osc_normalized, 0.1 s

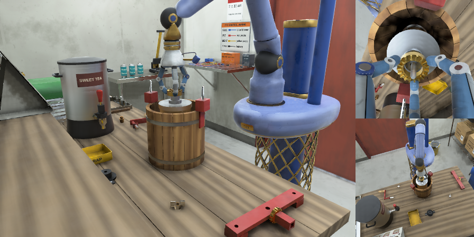R 458 -130 1053, -1 1 -100, 100 -1 -1, 51, tips 0 -37 146, 28 15 146, -27 15 146. Base. Camera 1057 656 1266, -59 -75 -31, -78 62 -2

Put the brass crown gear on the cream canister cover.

[0.000, 0.001, -0.024, 0.000, 0.000, 0.000, 0.49, 0.000, 0.000, 0.000, 0.000, 0.000, 0.000, 0.000, 0.000, 0.000, 0.000, 0.000, 0.000]
